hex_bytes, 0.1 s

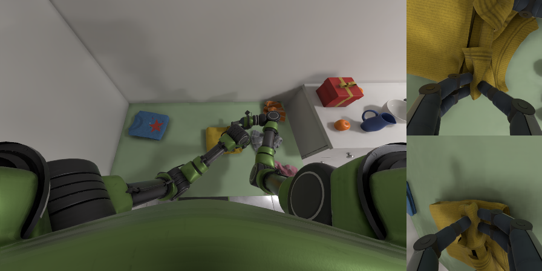R 191 778 423, -61 79 4, 78 62 -7, 8, tips 0 -13 144, 12 13 145, -12 11 145. L 188 777 291, -14 99 4, 97 13 22, 8, tips 0 14 144, 12 -11 146, -12 -12 146. Base. Head 0 64. Camera 1603, 0 90 43, 100 0 0

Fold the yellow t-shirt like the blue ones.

7FD8037FB7C07ED7EABFD8008008008008008008008008007FC8087F97BB80081FC06800800800800800800800800800800800800800800
